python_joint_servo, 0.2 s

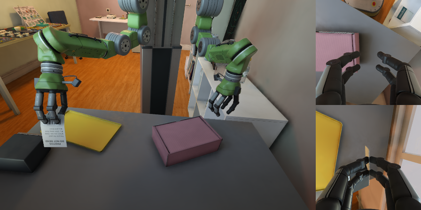R joints 43 -15 87 36 47 -97 -2, 529 -510 186, 53 -8 -84, 83 -15 54, 0, tips 18 -3 146, 18 8 146, -18 8 146, -18 -4 145. L joints -8 -15 84 39 53 -139 -19, 506 137 144, 0 0 -100, -17 99 0, 40, tips 19 28 147, 18 -28 147, -18 -28 146, -18 28 147. Torso joints 674. Base. Camera 987 -275 541, -80 21 -57, 21 98 6
right.servo_j([0.749, -0.263, 1.512, 0.635, 0.826, -1.690, -0.034])
right.gripper.move(0.000)
right.move_thumb(0.018, -0.003, 0.146)
right.move_index(0.018, 0.008, 0.146)
right.move_middle(-0.018, 0.008, 0.146)
right.move_ring(-0.018, -0.004, 0.145)
left.servo_j([-0.141, -0.258, 1.473, 0.681, 0.930, -2.425, -0.332])
left.gripper.move(0.040)
left.move_thumb(0.019, 0.028, 0.147)
left.move_index(0.018, -0.028, 0.147)
left.move_middle(-0.018, -0.028, 0.146)
left.move_ring(-0.018, 0.028, 0.147)
torso.move(0.674)
base.move(0.000, 0.000, 0.000)

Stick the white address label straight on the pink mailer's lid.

right.servo_j([0.639, -0.354, 1.535, 0.703, 0.794, -1.621, -0.003])
right.move_thumb(0.018, 0.003, 0.142)
right.move_index(0.018, -0.003, 0.141)
right.move_middle(-0.018, -0.004, 0.140)
right.move_ring(-0.018, 0.005, 0.140)
left.servo_j([-0.140, -0.259, 1.474, 0.682, 0.930, -2.425, -0.333])
